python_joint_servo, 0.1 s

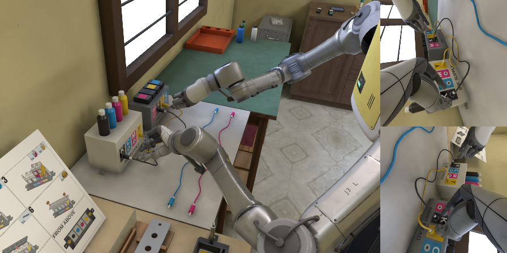R joints 23 41 -45 111 0 -48 -14, 676 -199 91, 74 -33 -59, 41 91 0, 13, tips 15 30 134, 16 71 135, 7 47 78, -11 44 72. L joints 36 40 -58 103 6 -37 -14, 712 106 92, 80 15 -58, -19 98 -1, 13, tips 15 -30 134, 16 -71 135, 7 -47 80, -11 -44 71. Torso joints 754. Base. Camera 450 813 727, 14 -80 -58, -98 -20 4
right.servo_j([0.407, 0.708, -0.790, 1.937, 0.008, -0.834, -0.249])
right.gripper.move(0.013)
right.move_thumb(0.015, 0.030, 0.134)
right.move_index(0.016, 0.071, 0.135)
right.move_middle(0.007, 0.047, 0.078)
right.move_ring(-0.011, 0.044, 0.072)
left.servo_j([0.630, 0.690, -1.004, 1.793, 0.102, -0.648, -0.237])
left.gripper.move(0.013)
left.move_thumb(0.015, -0.030, 0.134)
left.move_index(0.016, -0.071, 0.135)
left.move_middle(0.007, -0.047, 0.080)
left.move_ring(-0.011, -0.044, 0.071)
torso.move(0.754)
base.move(0.000, 0.000, 0.000)

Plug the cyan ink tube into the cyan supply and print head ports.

right.servo_j([0.299, 0.604, -0.732, 2.007, -0.237, -1.094, -0.121])
right.gripper.move(0.012)
right.move_middle(0.007, 0.047, 0.079)
right.move_ring(-0.011, 0.044, 0.071)
left.servo_j([0.497, 0.578, -0.912, 1.876, -0.156, -0.956, -0.106])
left.gripper.move(0.012)
left.move_middle(0.007, -0.047, 0.079)
left.move_ring(-0.011, -0.044, 0.072)
